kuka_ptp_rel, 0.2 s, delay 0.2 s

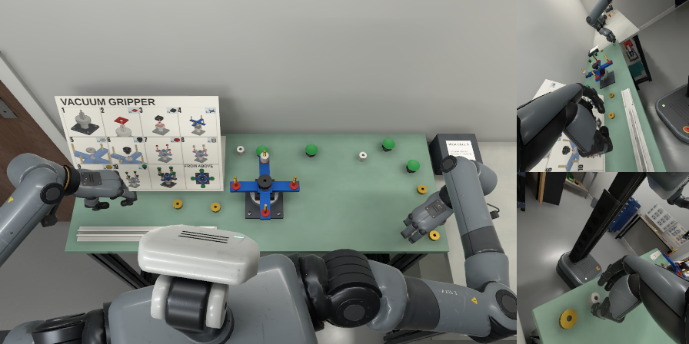R joints -37 64 24 94 101 -100 -124, 205 -563 48, 0 0 -100, -26 96 0, 34, tips 17 21 124, 26 72 125, 6 72 125, -13 40 67. L joints 15 76 -15 133 102 -69 -37, 418 184 207, -1 0 -100, -9 100 0, 13, tips 17 -26 108, 26 -67 109, 6 -44 75, -13 -41 66. Torso joints 749. Camera -39 -46 1141, 43 -12 -89, -25 -97 0

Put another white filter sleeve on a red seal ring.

R: PTP_REL {A1 1.30, A2 -0.70, A3 -2.06, A4 -1.27, A5 -1.18, A6 1.10, A7 -1.04}
R: GRIP(33.9)
R: SET_thumb({thumb_x 0.0, thumb_y 2.1, thumb_z 0.0})
R: SET_middle({middle_x 0.0, middle_y -2.0, middle_z 0.0})
L: PTP_REL {A1 0.14, A2 -0.06, A3 -0.12, A4 0.00, A5 -0.08, A6 -0.03, A7 0.10}
